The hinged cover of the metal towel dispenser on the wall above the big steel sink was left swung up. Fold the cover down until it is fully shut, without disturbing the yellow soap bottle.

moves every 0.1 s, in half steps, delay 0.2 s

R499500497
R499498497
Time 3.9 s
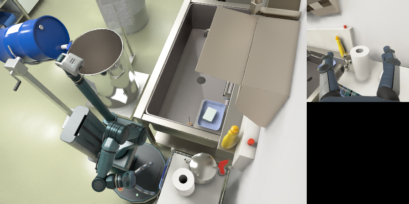C561 R454760292600507505505507400106t500437622i510562623m490562623e419736338

R498490499e500492500
R496482499e500480500
R497474497e498472499
R499466497e498464499
R498458499e500458500
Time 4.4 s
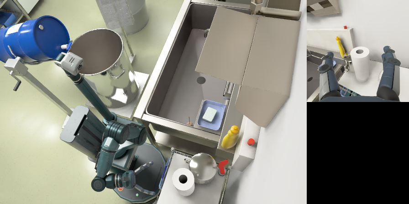C561 R454757292600507505505507400106t500437622i510562623m490562623e419733338

R496452499e502456501
R497448497e502458501
R499450497e502458501
R499456497e500458500
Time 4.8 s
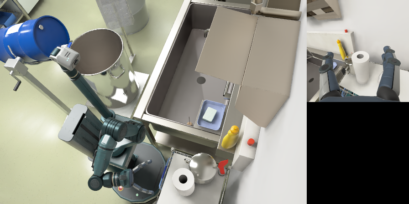C561 R454745292600507506505507400106t500437622i510562623m490562623e419723339

R499460497e500458500
R497460497e500460500
R496460499e500460500
R496460499e500460500
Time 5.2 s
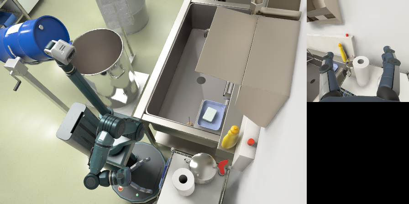C561 R454736292600507506505507400106t500437622i510562623m490562623e419714339

R499460497e500460500
R499458497e500460500
R499460497e500460500
R497462497e498460499
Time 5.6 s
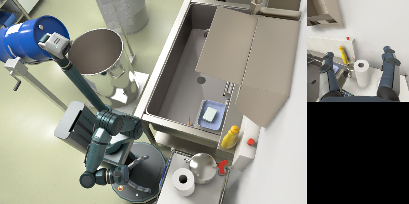C561 R454727292600507506505507400106t500437622i510562623m490562623e419705339

R497460497e500460500
R496460499e500460500
R498460499e500460500
R499458497e500460500
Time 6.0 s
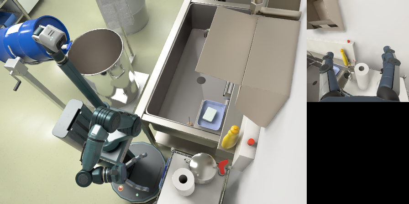C561 R454719292600507505505507400106t500437622i510562623m490562623e419696339

R499462497e500460500
R497460497e500460500
R497460497e500460500
R497460497e500460500
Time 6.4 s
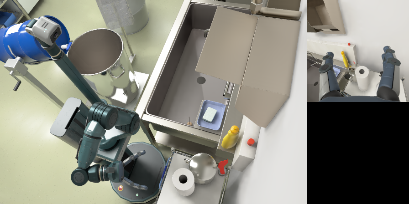C561 R454710292600507506505507400106t500437622i510562623m490562623e419687339

R498460499e500460500
R498460499e500460500
R497460497e500460500
R497462497e499460497
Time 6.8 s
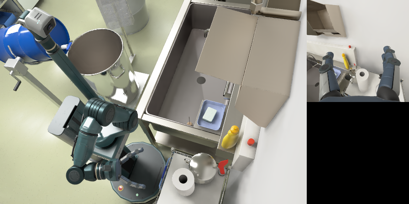C561 R454701292600507506505507400106t500437622i510562623m490562623e419678339

R497466497e499460497
R497474497e497464497
R497484497e498476499
R498492499
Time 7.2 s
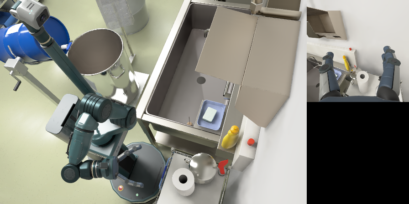C561 R454693292600507505505506400106t500437622i510562623m490562623e419670338

hold
R499498497
hold
hold
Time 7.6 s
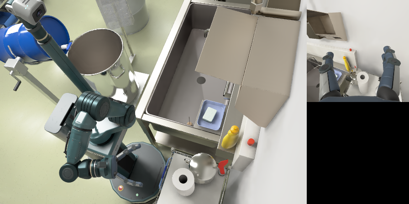C561 R454692292600507505505507400106t500437622i510562623m490562623e419669338

R512486507501496509500t500502500i500498500m500498500
R529472520501490520500t500511500i500489500m500489500
R544460530500488528500t500512500i500488500m500488500
R552454538497488533500t500510499i500489499m500490499
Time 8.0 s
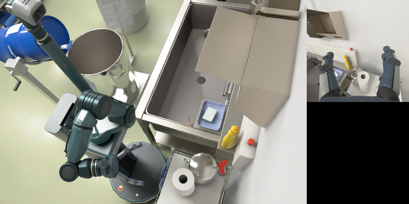C561 R458689294599514509508507401104t500440623i510558624m490558624e421668341

R556448548495490535500t500508499i500490499m500490499
R560444554495492535500t500506500i500489500m500489500
R560442560495496530500t500506500i500488500m500488500
R557442563492500527500t500506500i500488500m500488500
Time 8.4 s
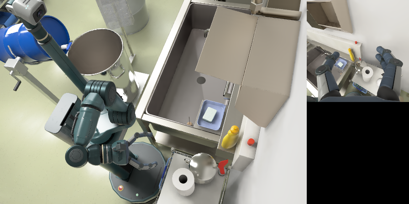C561 R471679305590541516514507401077t500453622i510544623m490544623e425666352

R554444569491504522500t500507500i500488500m500488500
R553444573492506516500t500508500i500488500m500488500
R548444575492506510500t500509500i500488500m500488500
R545446576491506505500t500509500i500489500m500488500
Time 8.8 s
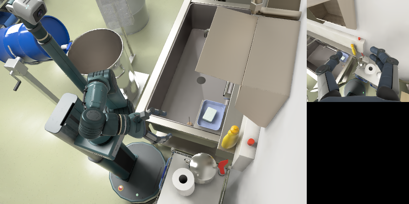C561 R485665323581558510511501401052t500461622i510528623m490529623e425665361

R544450578493508502500t500509500i500495500m500495500
R544452580495508496500t500512500i500495500m500495500
R546456580498506493500t500512500
R549462582499506491500t500503499i500496499m500495499
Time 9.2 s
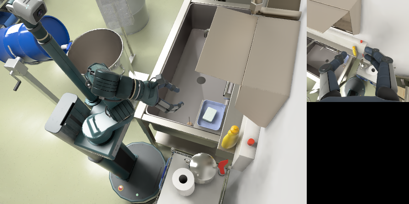C561 R494656339580559503506496400035t500471622i510521623m490521623e423665364

R556472580499508491500t500511496i500490497m500490497
R561482578499508491500t500504499i500498499m500498499
R567492576497510490500t500510498i500495499m500495499
R568500572496512490500t500498501i500503501m500504501
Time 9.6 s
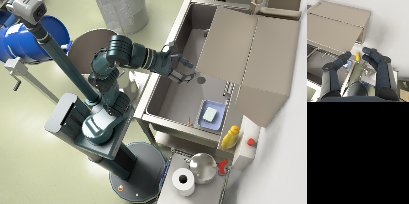C561 R507650357584555498500495400017t500482620i510514622m490514622e428666367

R560502560494512489500t500497502i500505502m500505502e555522541
R545502544493510491500e546522536
R523502522496506494500i500503501m500503501
hold
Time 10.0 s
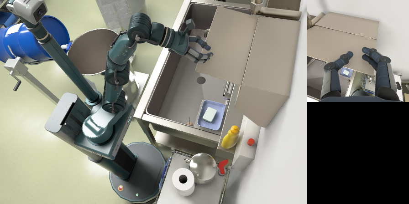C561 R520650372587548488491491401022t500481622i510518623m490518623e439671375

hold
hold
hold
hold
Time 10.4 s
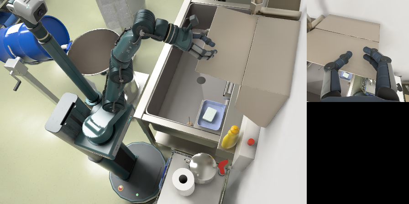C561 R521650372587547487490490401024t500480622i510518623m490519623e440671376

R497500497
R496500494
hold
hold
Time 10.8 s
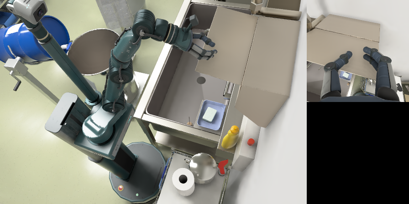C561 R521650372587547487491490401024t500480622i510518623m490519623e439671376

hold
hold
R494520498
R487538499
R478544502500500500500
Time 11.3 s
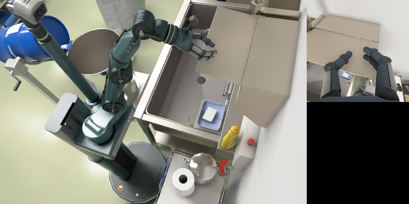C561 R521651372587547487490490401024t500480622i510518623m490519623e436670377

R477550499
R484562496499500502500
R490574494500500504500
R503582493e460488503
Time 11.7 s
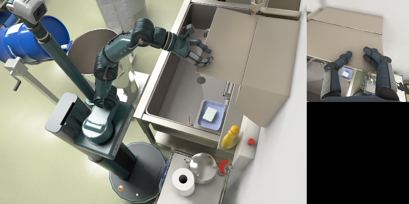C561 R518661373587547487491490401024t500480622i510518623m490519623e420669380

R515584489501500503500e479488498
R529584486500500504500e506496496
R540578481
R550570477500500504500
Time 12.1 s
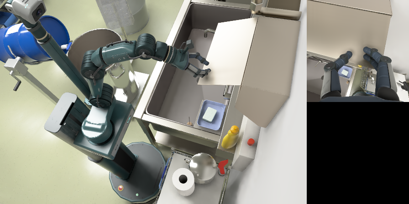C561 R519679372586549488491490401024t500480622i510518623m490519623e415667380

R555562475
R556548473501500503500
R553536474501500503500
R548524476501500503500
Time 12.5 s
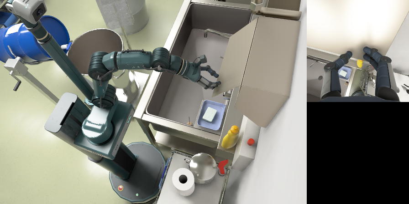C561 R530694368585551487491490401024t500480622i510518623m490518623e426669378

R540514479
R532508485
R522504487i500503501
R512500492
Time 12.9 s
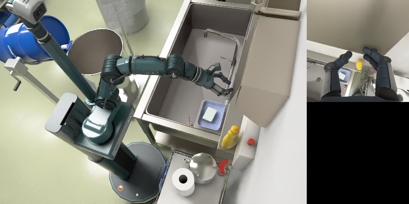C561 R540699364584553487491490401023t500480622i510517623m490519623e436672375

hold
R501500496i500504501
Ri500504501
R497500497t500497500i500509501m500504500
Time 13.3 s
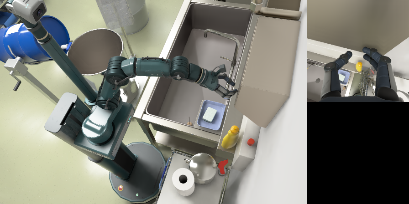C561 R542699363584553487491490401023t500480622i510517623m490519623e437673375

R476500506t500488500i500519501m500512500
R449500514t500480500i500530499m500520500
R428496523t500475500i500527499m500525500
R421496527t500472499i500524499m500528499
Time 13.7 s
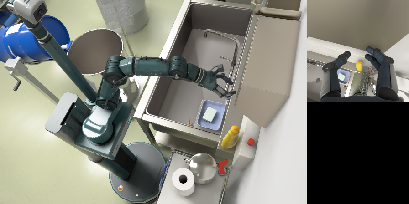C561 R538699365584553488491491401046t500470623i510533624m490528624e432671376

R430498524t500474499i500520500m500526499
R448498516t500483499
R476500506
R496500499
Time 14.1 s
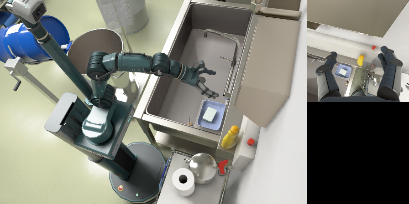C561 R523699370584552488491490401106t500439622i510561623m490560623e418668379

R502502494m500501500
hold
hold
hold
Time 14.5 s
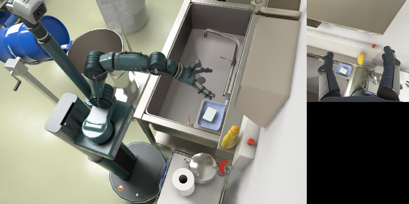C561 R523699371584553488491490401106t500436622i510563623m490563623e417667380

hold
hold
hold
hold
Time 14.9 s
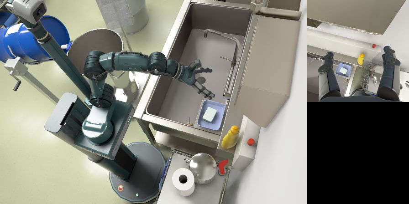C561 R522699371584553488491490401106t500436622i510563623m490563623e417667380

hold
hold
hold
hold
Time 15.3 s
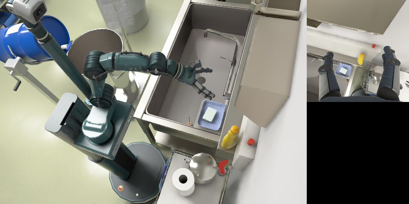C561 R522699371584553488491490401106t500436622i510563623m490563623e417667380

hold
hold
hold
hold
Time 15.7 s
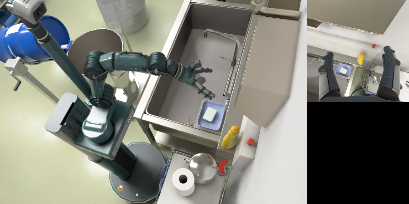C561 R522699371584553488491490401106t500436622i510563623m490563623e417667380

done
